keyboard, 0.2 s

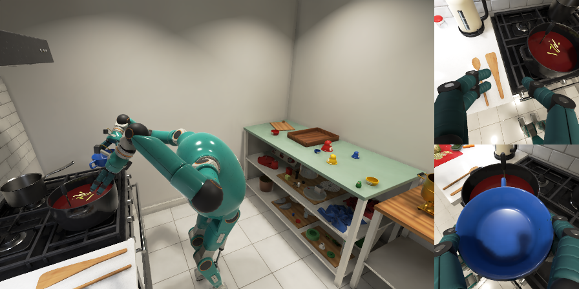R -624 489 1001, -25 64 -73, -94 1 33, 122, tips 0 -76 144, 12 65 147, -12 62 148. L -422 401 604, -67 74 -6, -9 0 100, 49, tips 0 34 146, 12 -33 147, -12 -33 146. Base. Camera 795, -2 40 91, 100 4 0

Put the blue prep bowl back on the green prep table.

R> x15 B -2 1 0.8
